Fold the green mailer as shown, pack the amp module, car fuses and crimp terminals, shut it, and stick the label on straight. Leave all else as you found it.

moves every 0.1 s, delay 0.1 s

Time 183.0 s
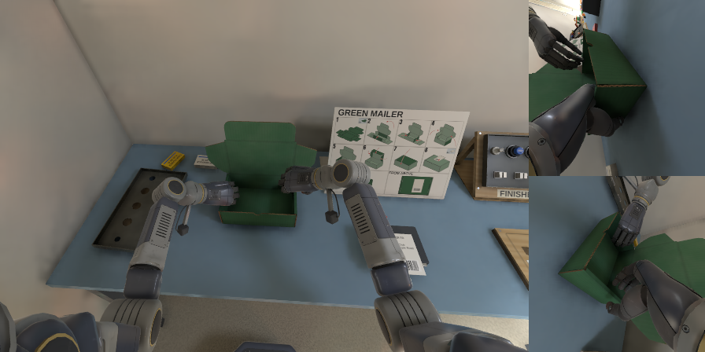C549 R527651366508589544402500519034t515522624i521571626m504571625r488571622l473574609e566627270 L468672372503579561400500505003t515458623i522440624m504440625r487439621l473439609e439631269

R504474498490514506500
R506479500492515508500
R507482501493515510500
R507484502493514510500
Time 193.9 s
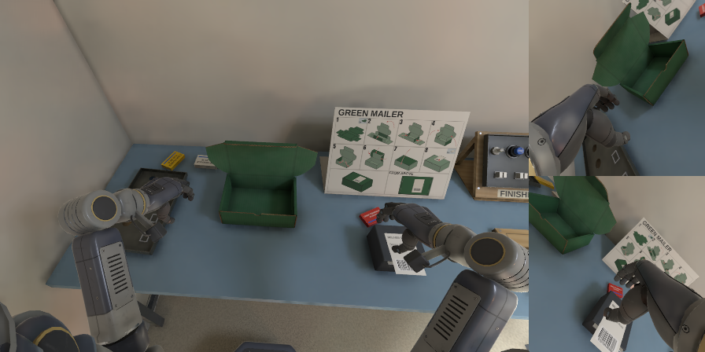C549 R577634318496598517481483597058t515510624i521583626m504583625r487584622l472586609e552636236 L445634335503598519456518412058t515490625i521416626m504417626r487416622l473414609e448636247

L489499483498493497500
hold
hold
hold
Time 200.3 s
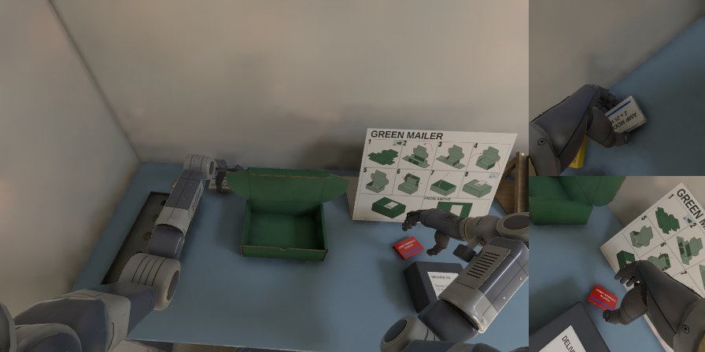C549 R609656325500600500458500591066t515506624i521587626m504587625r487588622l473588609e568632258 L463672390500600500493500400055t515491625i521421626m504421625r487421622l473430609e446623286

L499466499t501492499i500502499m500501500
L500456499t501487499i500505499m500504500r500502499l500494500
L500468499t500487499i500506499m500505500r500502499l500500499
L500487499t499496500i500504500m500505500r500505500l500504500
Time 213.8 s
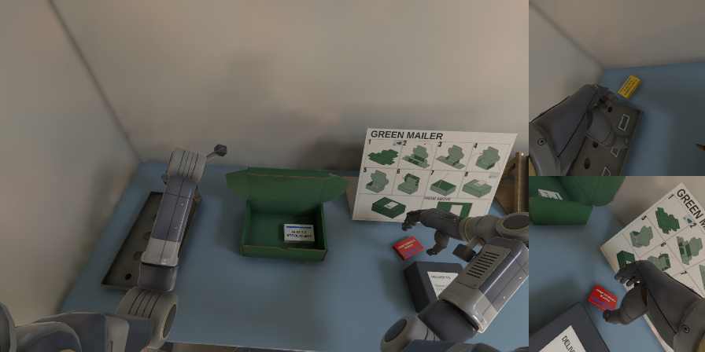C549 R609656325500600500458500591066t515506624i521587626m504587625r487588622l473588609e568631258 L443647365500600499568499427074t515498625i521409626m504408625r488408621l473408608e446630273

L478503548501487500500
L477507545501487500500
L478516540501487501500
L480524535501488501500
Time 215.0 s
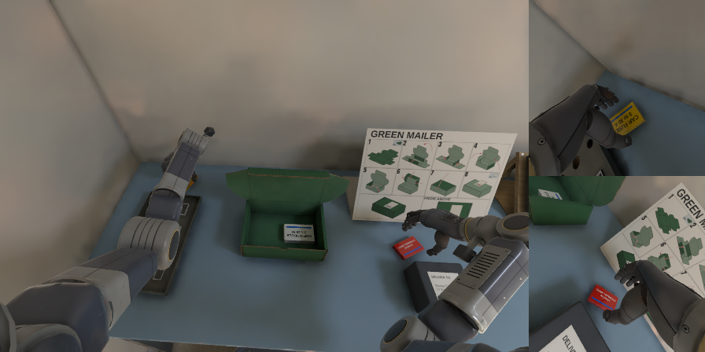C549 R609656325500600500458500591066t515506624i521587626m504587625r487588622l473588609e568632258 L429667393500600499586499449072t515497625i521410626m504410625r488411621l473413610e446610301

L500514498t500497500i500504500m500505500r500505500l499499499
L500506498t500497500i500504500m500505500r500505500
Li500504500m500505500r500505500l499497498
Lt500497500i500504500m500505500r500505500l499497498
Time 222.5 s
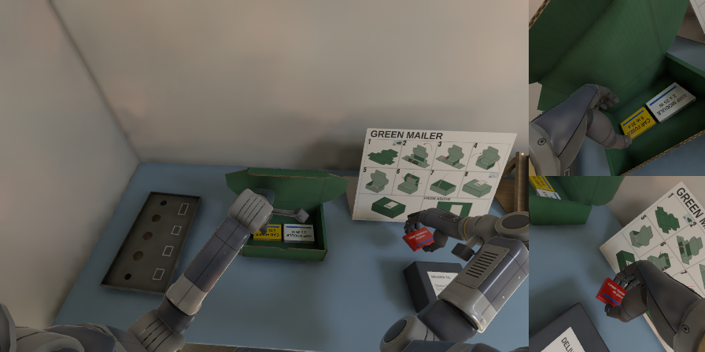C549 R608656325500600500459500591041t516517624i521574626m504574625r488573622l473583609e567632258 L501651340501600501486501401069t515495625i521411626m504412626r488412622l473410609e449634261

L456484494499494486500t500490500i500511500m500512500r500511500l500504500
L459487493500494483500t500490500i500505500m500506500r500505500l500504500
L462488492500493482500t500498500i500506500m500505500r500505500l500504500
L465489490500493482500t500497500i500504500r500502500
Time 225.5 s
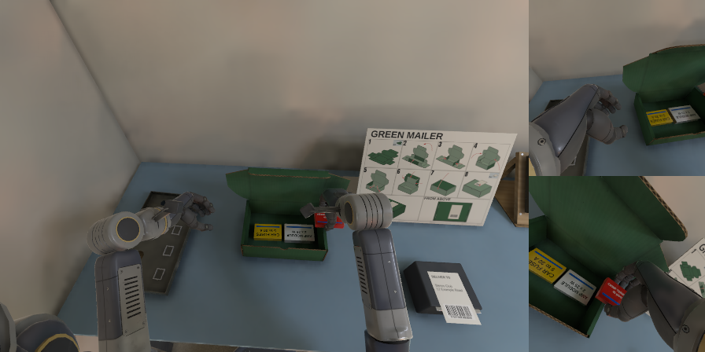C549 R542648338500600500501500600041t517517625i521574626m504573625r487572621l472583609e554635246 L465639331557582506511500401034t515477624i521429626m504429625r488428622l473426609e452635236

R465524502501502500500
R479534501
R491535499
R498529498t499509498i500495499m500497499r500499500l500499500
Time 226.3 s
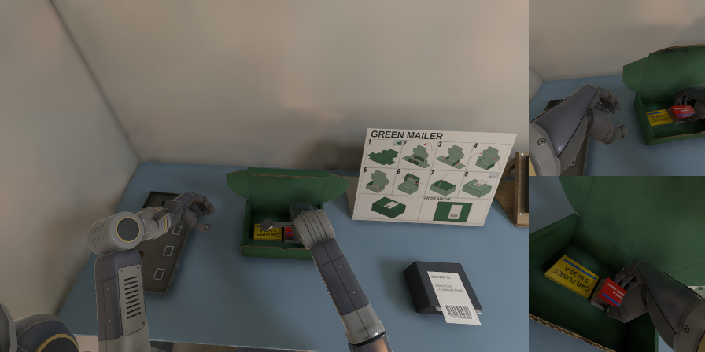C549 R525667339500600500506500600043t517515625i521574626m504574625r487572621l472582609e554636243 L465639331557582506511500401034t515477624i521429626m504429625r488428622l473426609e452635236

Rt500496500i500504500m500505500r500505500l501503500 L500499499
Rt499493500i500509500m500509500r500511500l500507499
Rm500508500l500504500
R500498499t499497500l500501500
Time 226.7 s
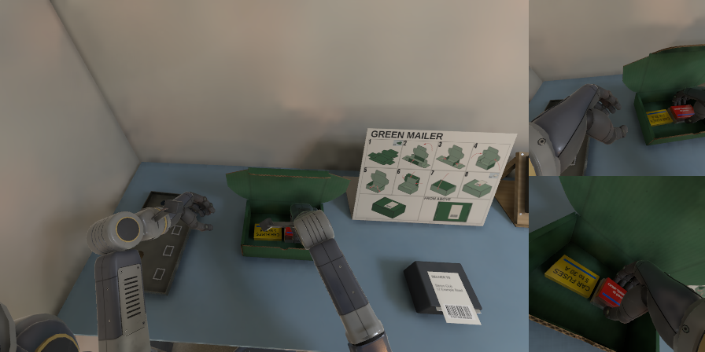C549 R525667339500600500506500600054t516511625i521580626m504580625r487579621l472588609e554636243 L465639331557582506511500401034t515477624i521429626m504429625r488428622l473426609e452635236

R500492499r501503500l500497501
R500484500
R501470500l500499500
R504459499
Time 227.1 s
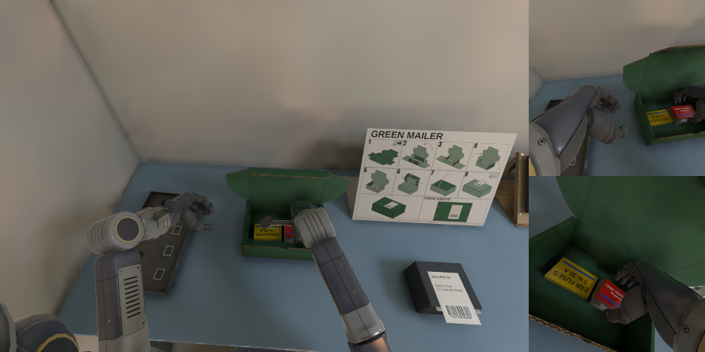C549 R525664339500600500506500600062t516508625i521585626m504585625r488586621l472588609e554635244 L465639331557582506511500401034t515477624i521429626m504429625r488428622l473426609e452635236

R520463495
R533474493
R525486495
hold
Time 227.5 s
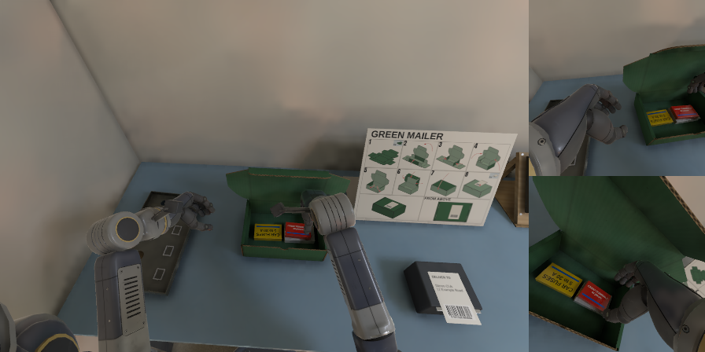C549 R533649338500600500506500600062t516508625i521585626m504585625r488586621l472588609e554635247 L465639331557582506511500401034t515477624i521429626m504429625r488428622l473426609e452635236

R501500499
hold
hold
hold
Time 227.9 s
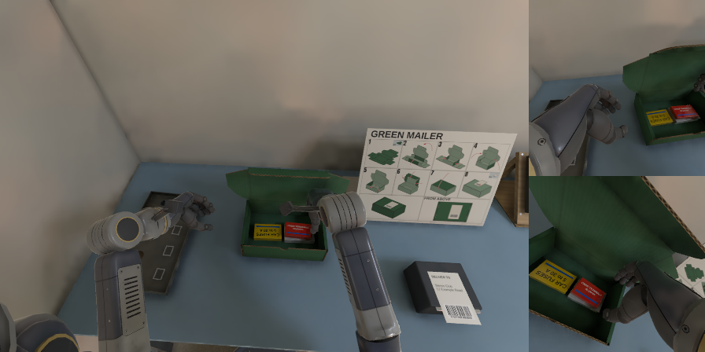C549 R535648338500600500506500600062t516508625i521585626m504585625r488586621l472588609e554635247 L465639331557582506511500401034t515477624i521429626m504429625r488428622l473426609e452635236

hold
R501500499
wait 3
R509498489501502508500t499507500i500492500m500492500r500491500l500491500 L496493517500500499500t500498500i500502500r500502500l500502500
R519496479502504515500t499510500i500489500m500488500r500488500l500488500 L493486536500500497500t500493499i500504499m500501500
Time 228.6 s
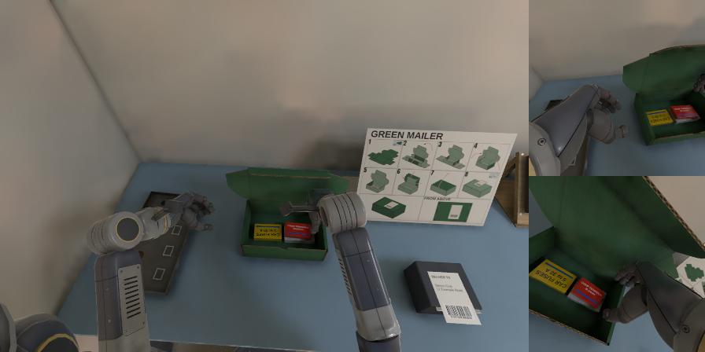C549 R535648338500600500506500600062t516508625i521585626m504585625r488586621l472588609e554635246 L465639331557582506511500401034t515477624i521429626m504429625r488428622l473426609e452635236

R524494481502505517500t500510500i500489500m500488500r500488500l500489500 L495485544500501497500t500498500i500501500m500500501
R525493488502505517500t500510500m500495500r500495500l500496500 L499489544500500498500t500494499i500503500m500502500
R527491493502505517500t500503500i500494500m500495500r500495500l500495500 L505494543501500498500t500503500i500499500
R530489496502505517500t500504500 L511497539501499498500t500498500i500503500m500504500r500504500l500504500
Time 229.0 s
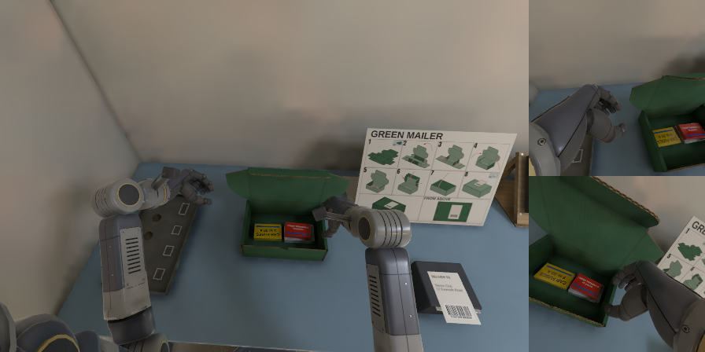C549 R544646331476597504513499599039t515519625i521574626m504573625r488573621l472575609e554636235 L463633349560580505510499401028t515473624i521431625m504429625r488430622l473428609e446635256

R535486504502504515500t500502499i500498499m500499499 L520499523501495496500t500498501i500504500m500505500r500505500l500505500
R540482514502504514500t501509498i500496499m500498499 L527500506502492493500m500505500r500505500l500505500
R540479523502504513500t500502500i500499500m500499500 L529500497502492495500t500499500i500501500m500501500r500503500
R536480530502503511500 L525499496501495498500t500494498i500504499m500502499
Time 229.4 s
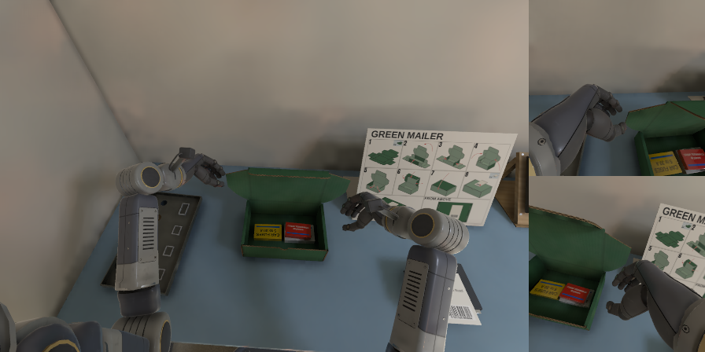C549 R559640333454588509520500598030t515524624i521569625m504570625r488570621l472572609e554636241 L471633361565575510516499401021t515471625i521436625m504434625r488434622l473433609e446634262

R526486537502503510500 L515499497t500497499i500501500m500501500
R512492540502503509500t500504500i500496500m500497500r500496500l500496500 L504500499500499500500t500493498i500503499m500502499
R492496530503506508500t500506500i500495500m500495500r500495500l500495500 Lt501490498i500504499m500502500
R476499516503508508500r500495500l500495500 L499499498t501489497i500505498m500503499
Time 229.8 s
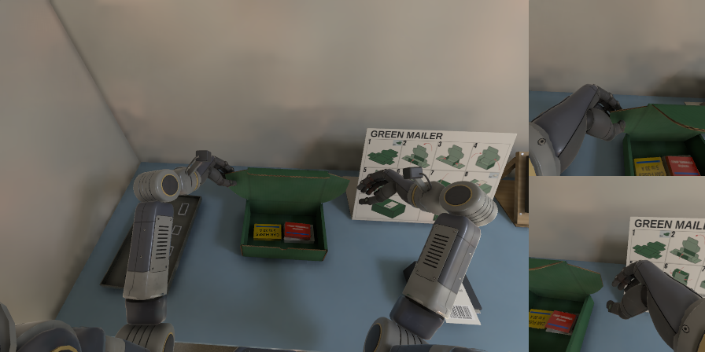C549 R569633349441579514524501597028t515525625i521568625m504569625r488569621l472571609e560632259 L478633360565574514521500402015t515466623i521438625m504436625r488436622l473434609e446634259

R469500506502508505500t500503499m499500500r500497500 Lt499507502i500498501m500500501
R471499502501506501500t500507498i500496499m500499500 Lt499512503
R482500500t500501500i500499500 Lt499511503
Rt500499501m500498500
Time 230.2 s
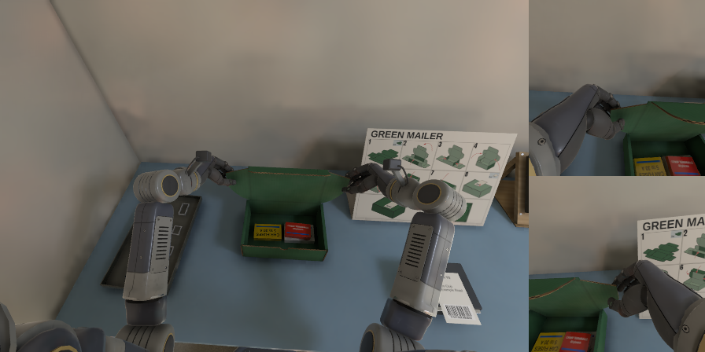C549 R558632355437574523534500594018t515532624i521563625m504565625r488564621l472566609e556634255 L478632360565574514521500402014t515466624i521438625m504437625r488436622l473434609e447634259

Lt500501500i500499500
Rt500503500i500496500m500496500r500496500l500495500 Lt500494500i500504500m500504500r500504500l500504500
Rt500505500i500495500m500495500r500495500 Lt500493500m500505500r500505500l500505500
Rt500505500i500495500m500495500r500495500l501494500 Li500505500m500505500r500505500l500505500
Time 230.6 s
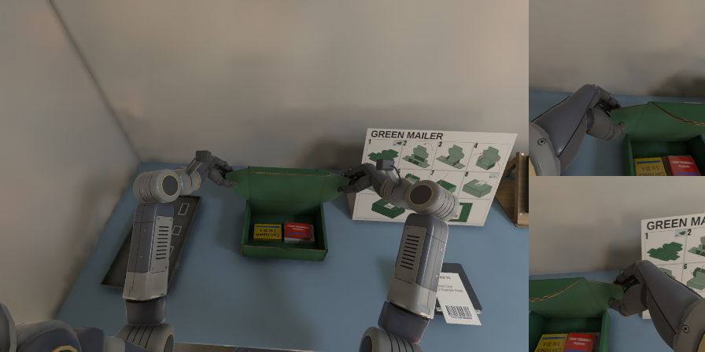C549 R557633355437574523535500594016t515531625i521562625m504563625r488563622l472565609e556634254 L478633360565574514521500402017t515469625i521438625m504438625r488437622l472435609e447634259

Rt500505500i500495500m500495500r500495500l501494500 Lt500494500i500505500m500505500r500505500l500505500
Rt500505500i500495500m500495500r500495500l500494500 Lt500494500i500505500m500505500r500505500l500505500
Rt500505500i500494500m500495500r500495500l500495500 Lt500494500i500505500m500506500r500506500l500505500
Rt500501500i500497500m500499500r499500500l500495500 Lt500499499i500505500m500501499r500500499l500505500
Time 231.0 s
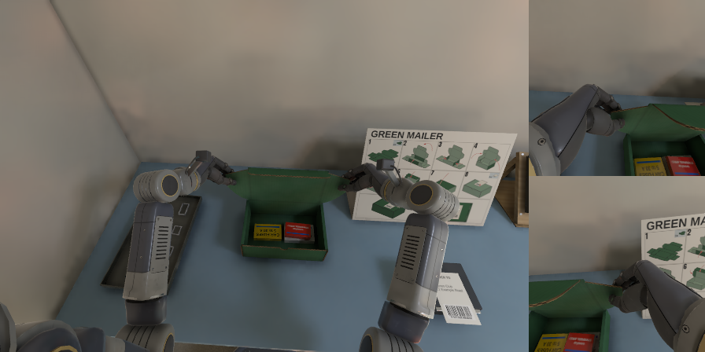C549 R557633355437574523535500594003t515538625i521555626m504557625r488557622l472557609e556634255 L478632360565574514521500402003t515462625i521444626m504444626r487443622l472442609e447634259

Rt500506498i499498499m500499499r500499500 Lt501492497i500502499m500502498r500502499l500505500
Rt501512495i499496497m500498498r500498499 Lt501486495i499503498m500503498r500502499
Rt501512495m500497498 Lt502482494i499505497m500504498r500501500
Rt501508497i500496498 Lr501502499
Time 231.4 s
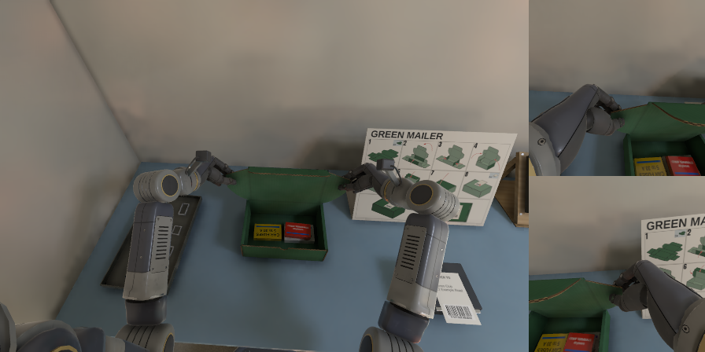C549 R557633355437574523535500594000t515540624i521553625m504556625r487556622l472552609e556634255 L478632360565574514521500402000t515461625i521447625m504445625r487444622l472447609e447634259

Rt501509497i500495498 Lt501485495m500505498r501503499
Rt501510496i500494498m500496498 Li500507497
Rt501512496 Lr500502499
R500499497500501500500 L500500498500499500500r500502499
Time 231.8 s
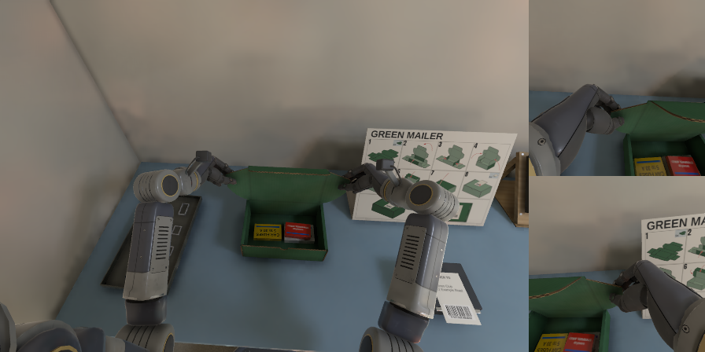C549 R557633355437575523534500594000t515540624i521553625m504556625r487555621l472552609e556634255 L478632360565574514521500402000t515459625i521447625m504444626r488444622l472448609e447634259

R498499492500506500500i499494498 L501500492500494500500
R495499486500511500500i499493497 L502500485500489500500
R492499481500513500500 L504500480500487500500
R489499481500513500500 L507500479500486500500
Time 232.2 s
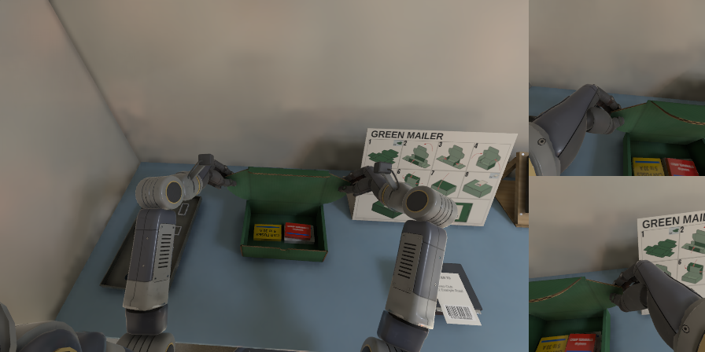C549 R556633352440575528543500590000t515540624i521553625m503556625r487555621l472552609e555635249 L479633357564575519529500404000t515459625i521446625m504444626r487444621l472448609e448635254

R485499484500513501500 L511500481499486499500
R482500487500513501500 L516500484499487499500
R479500490500513501500 L519500487500487500500
R477500492500513501500 L521500489500487500500
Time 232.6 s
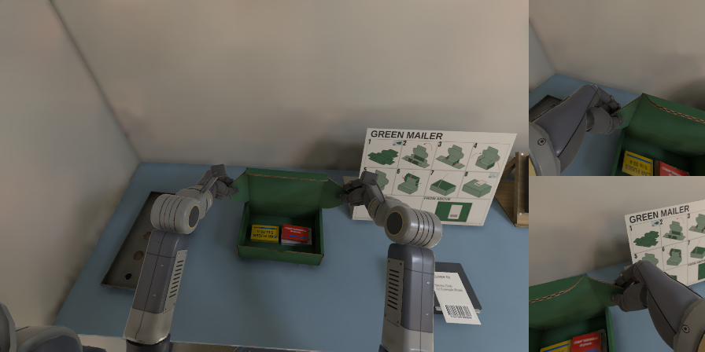C549 R553633346448575540561500579000t515541624i521554625m503556625r487555621l472552609e553636237 L481632350558575532549500413000t516458624i521443626m504446625r487446621l472448609e448636245

R476500495500512501500 L522501491500488499500t498488495i499510497m501501499
R477500498500512500500 L524501494500488499500
R477501501500512500500t499510496 L526502497499488500500
R476501503500511501500 L526502499499490499500
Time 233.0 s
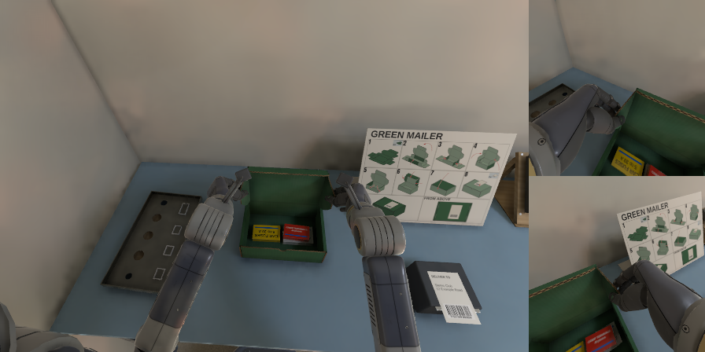C549 R546632344457575551576500565000t518541624i521559626m504553623r487554621l472552609e555636233 L488632348549574545568501426000t518458624i520440627m504445625r488446621l472448609e448636246

R482501503500505501500t496510496i500486496 L520502499499496499500t494489496
R488502502 L513503499499501499500
Rt494509496
L509503498t493489496i501518495
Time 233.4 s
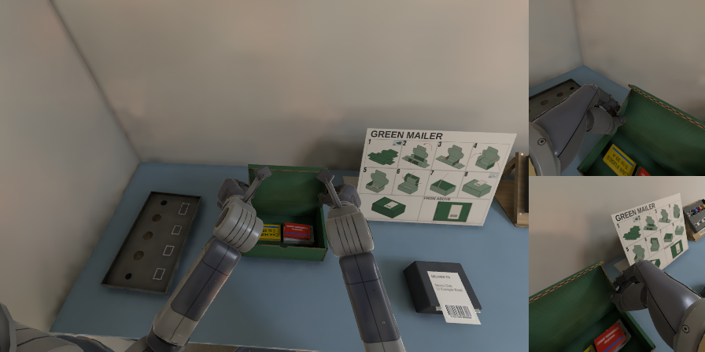C549 R542632345465575556584499554002t519541624i520562627m504554624r487553621l472552609e555636236 L492632348542575552577501436004t519458624i520435628m504443626r488446621l472448609e449635252

hold
Rt495507498i500487497 Lt494492497i500514497m500504499
R494502499500492501500t498502499i500496499m500499500 L506502498500509499500t498497499i500505499m500501500
R497502497499487501500t500499500i500501500m500501500r500501500l500501500 L503503496500513499500t500501500i499500500m500499500r500499500l500499500
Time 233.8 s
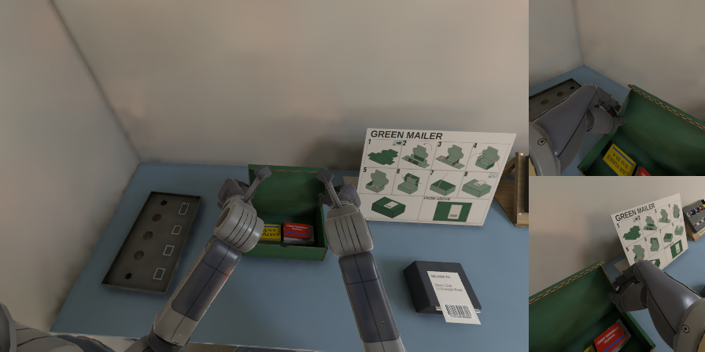C549 R542632345465575556584499554002t519541624i520563627m504554624r487553621l472552609e555636236 L492632348542575551577501436004t518458625i520435628m504443626r488446621l472448609e449635252

R503502495499486501500t500499500i500502500m500502500r500503500l500503500 L497503495499515499500t500502499i500499499m500498499r500497500l500497500
R509502495499485501500t500502500i500498500m500501500r500501500l500501500 L491503496499516499500t499499499i500502499m500500499r500499500l500499500
R516502495500483501500t499501499i500499499m500502500r500501500l500501500 L483503497499517500500t499499499i500501499m500499500r500499500l500499500
R521502494500482500500t499495499i500504498m500506500r500507500l500506500 L478502497499518500500t499507500i500497499m500494500r500495500l500494500
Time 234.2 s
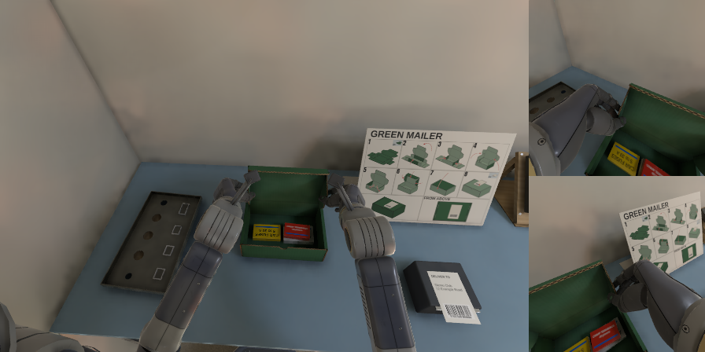C549 R543632343455575549573500568007t520539624i520566628m504555624r487555621l472554609e555636233 L490632346552574542564500423009t519461624i519432627m504441626r488444621l472446609e448636245

R522500490500481500500t497483500i501513498m500515501r500512500l500516500 L477500493500519499500t498516500i501491498m500486500r500487500l500484500
R520499486500481500500t497494501i501500499m500504501r500505501l500508500 L478498488501519499500t498507501i501501499m500497500r500495501l500492500
R518499485500481500500t497491501i501502500m500508501r500509501l500510500 L479498487501518500500t498510500i501498499m500493500r500491501l501491500
R517499491501482501500t498491500i500502499m500508500r500510500l501511500 L481500493500518499500t498509500i501496500m500493500r500490500l500489500
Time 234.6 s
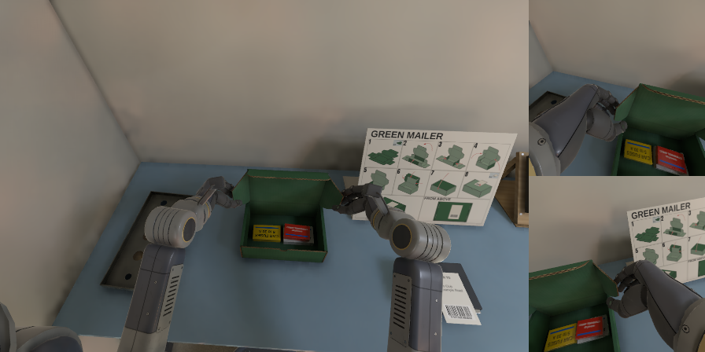C549 R552633338443575534552501586026t517528624i521573626m504566625r487564621l472565610e553636232 L481633343562574526540499408027t517471625i520427626m504432626r487435621l472435609e449635238

R519501510502483505500m500510500r500510500 L482502512501518495500m500492500r500490500
R521504530503484509500l500507500 L483504533502516491500t499506500i500498500
R517507542503486511500i500501500 L488508544502514489500l500497500
R512509543503489511500 L494509544502511488500t500501500l500499500
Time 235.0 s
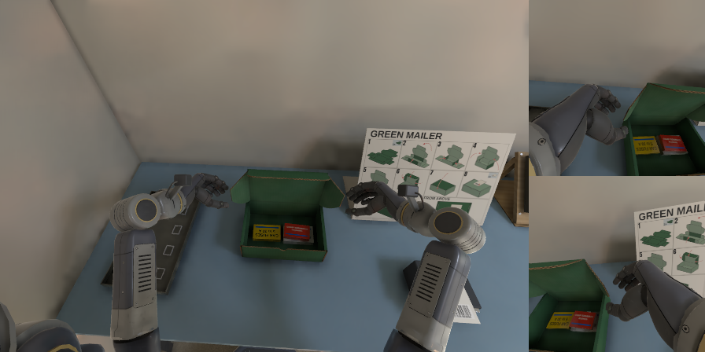C549 R560634342430569520528501596039t515520624i521574625m504574625r487574622l473576610e555635248 L473633348572569510515499401040t515480625i521424626m504425626r487425622l472424609e449636249

R506506525502494507500 L497505526501506492500
R501502505
L501498496501500500500
R499499497500500500500
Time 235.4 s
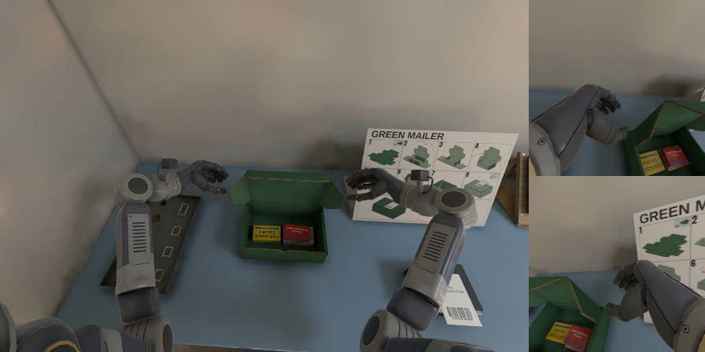C549 R563636353421560513517501599040t515520624i521575625m504575625r487574622l472577610e559632259 L471636359580560502504499400041t515481625i521425626m504425626r487425622l473423609e446634260

hold
hold
hold
hold
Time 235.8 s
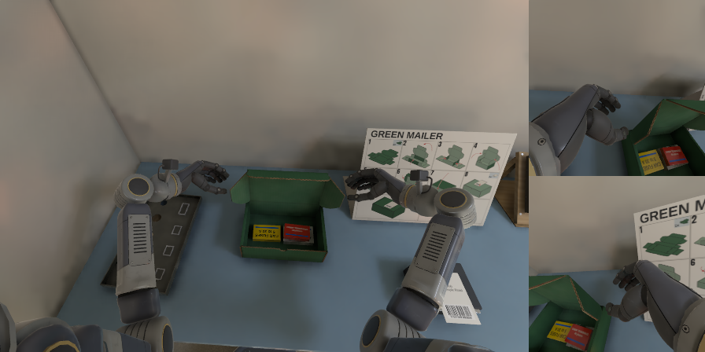C549 R563636353421560513517501599040t515520624i521575625m504575625r487574622l472577610e559632261 L472636359580560503504500400041t515481625i521425626m504425626r487425622l473423609e446634260

R491500502502499502500 L507500501502502498500
R483501506504497504500 L514502503503504496500
R480502502503495504500 L517502499502505495500
R482501495501495504500 L517501493500505495500
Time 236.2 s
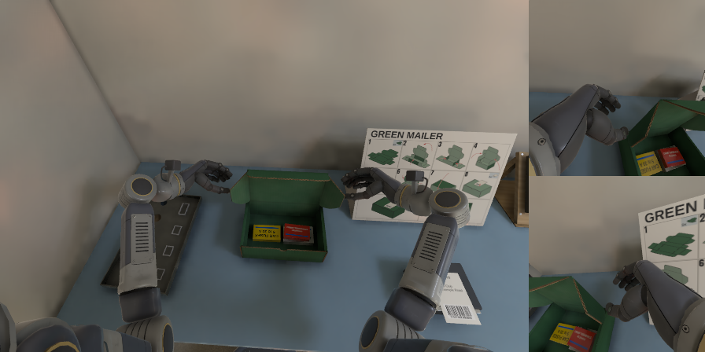C549 R559636355419558513515498599040t515520624i521575625m504575625r487574622l472577610e558632261 L475636360582558502501502400041t515481625i521425626m504425626r487425622l473423609e446634261

R482501488501496504500 L516501487500504496500
R482500486501496504500 L517500484500504496500
R480500489500495505500 L519500487500505495500
R478500494500494506500t501502500i500497500m500497500r500498500l500498500 L521500491500506494500t501499500i500502500m500501500r500502500l500502500
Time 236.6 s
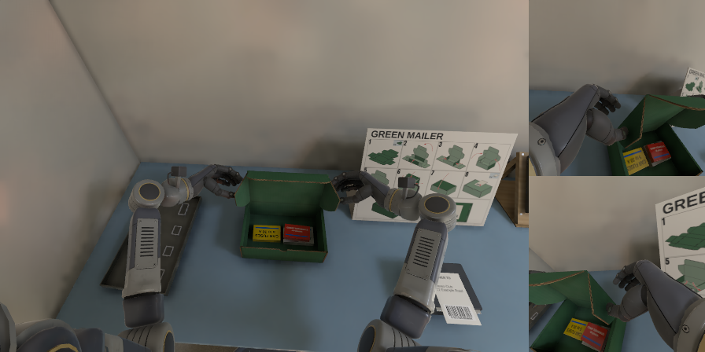C549 R551637351415553508508497600040t514520624i521575625m504575625r487574622l472577610e556633256 L482636355585552496494502400040t514480624i521425626m504425626r487425622l473423609e447635257

R477501498500494505500t502504500i500498500m500499500 L521500496499506495500t501494499i500504499m500502499
R478500501500495505500t502509499i500496500m501498500r500495500l500495500 L521500499499505496500t502490498i500506499m500504499r500506500l500506500
R481500503500497504500t502513498i500494499m501497499r500495500l500495500 L518500501500503497500t502486498i500507499m500504499
R485500503500498502500t502512498i500494499m500496499 L515500501500502497500t502490498m500504499r500505500l500505500
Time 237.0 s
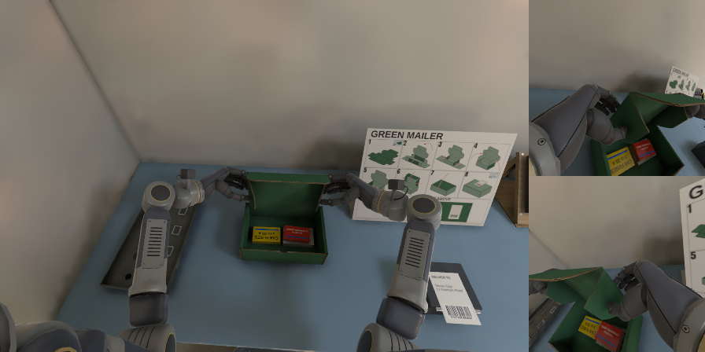C549 R542637350411545500499498600033t514524624i521572625m504573625r487572622l472574610e555633256 L492636353588546488486502401033t514476624i521429625m504427625r487428622l473426609e448634258

R489500503500498501500t501503500i500498500m500498500r500497500l500496500 L512500501t501499500i500502500m500502500r500504500l500504500
R492499503500499502500i500498500m500498500r500497500 L509500502500501499500t501501501i500502500m500502500r500504500l500504500
R493499503i500498500r500497500l500497499 L507499502500501499500i500502500
R495500502500500501500t501501500m500498500 L505499501t501497500i500503500m500502500r500502500
